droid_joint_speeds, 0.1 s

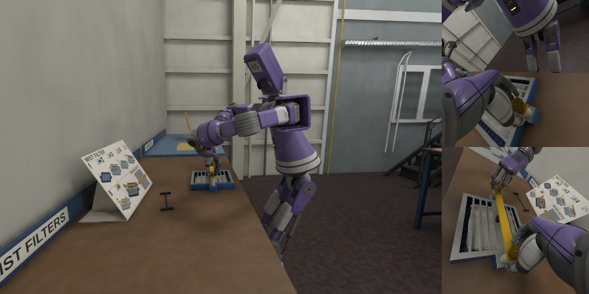R joints 113 61 -119 122 66 -32 18, 413 -136 104, -1 0 -100, 60 80 -1, 43, tips 15 18 124, 24 75 125, 6 75 125, -10 40 66. L joints 103 42 -102 89 124 -75 -97, 417 135 106, 0 0 -100, 69 73 0, 43, tips 15 -18 125, 23 -76 126, 6 -75 125, -10 -40 65. Torso joints 485. Base. Camera 481 1252 465, -9 -98 -19, -100 10 0

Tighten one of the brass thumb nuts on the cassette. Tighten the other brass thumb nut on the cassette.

[0.01, -0.15, 0.04, -0.45, 1.98, -0.14, -2.66, 0.55, 0.000, 0.000, 0.000, 0.000, 0.000, 0.000, 0.000, 0.000, 0.000, 0.000, 0.000, 0.000, 0.00, 0.36, -0.01, 0.42, -0.16, 0.67, 0.95, 0.55, 0.000, 0.000, 0.000, 0.000, 0.000, 0.000, 0.000, 0.000, 0.000, 0.000, 0.000, 0.000, 0.000, 0.000, 0.000, 0.00]
